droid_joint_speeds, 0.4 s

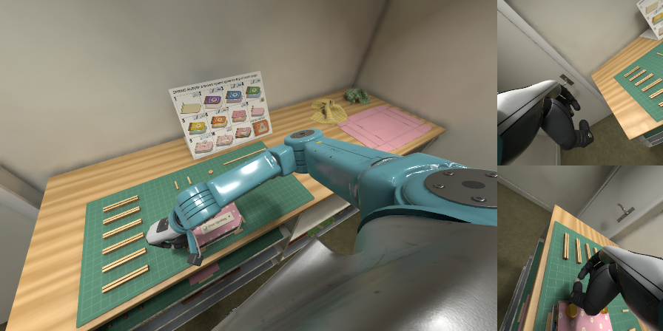R joints 66 28 -89 119 35 -63 44, 376 14 72, 0 0 -100, 62 78 0, 1, tips 18 34 106, 19 56 108, 7 45 62. L joints 53 105 -13 121 101 -79 27, 362 417 406, 0 0 -100, -100 0 0, 13, tips 17 -27 107, 17 -67 108, 6 -44 74. Torso joints 335. Base. Head -37 47. Camera 123 -48 570, 54 -41 -73, -60 -80 0

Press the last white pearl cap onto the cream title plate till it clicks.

[0.05, 0.77, -0.04, 0.31, 0.20, 0.35, -0.31, 1.00, 0.000, 0.000, 0.000, 0.000, 0.000, 0.000, 0.000, 0.000, 0.000, 0.00, 0.00, -0.01, 0.00, 0.00, 0.01, 0.00, 0.86, 0.000, 0.000, 0.000, 0.000, 0.000, 0.000, 0.000, 0.000, 0.000, 0.002, 0.000, 0.000, 0.000, 0.00, 0.00]
